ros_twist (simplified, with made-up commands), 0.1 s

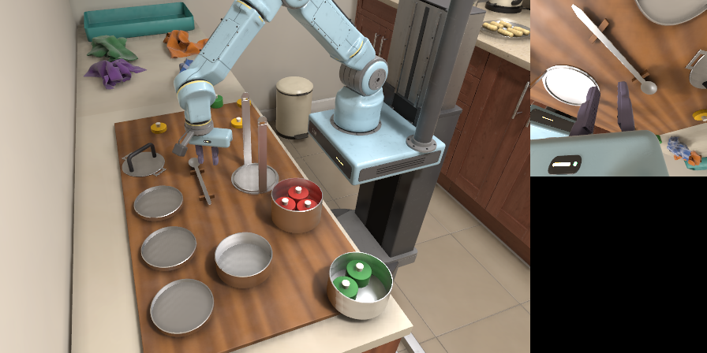R 598 131 940, 0 0 -100, 87 -50 0, 27. Base. Camera 730 971 1544, -27 -74 -62, -94 34 0

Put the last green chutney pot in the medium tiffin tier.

twist: {linear: {x: -0.035, y: -0.232, z: -0.016}, angular: {x: 0.00, y: 0.00, z: 0.00}}
gripper: {position: 0.027}
cmd_vel: {linear: {x: 0.000, y: 0.000}, angular: {z: 0.00}}
